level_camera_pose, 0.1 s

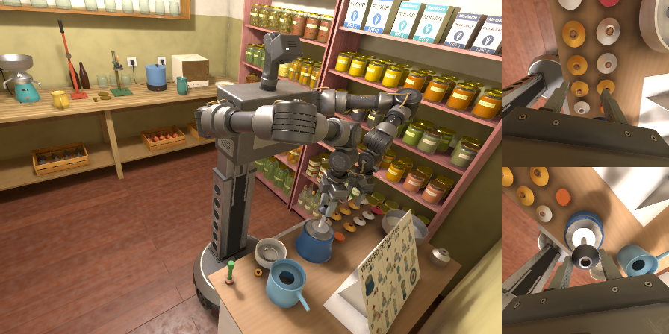R 333 601 693, 0 100 0, 11 0 -99, 48. L 527 700 883, 0 100 0, 33 0 -94, 59. Base. Camera 1685, 6 55 83, 99 -11 0
R583650423500600500511500401048 L632675471500600500533500406059 B500500500

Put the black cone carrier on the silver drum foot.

R585650424500600500511500401046 L631675470
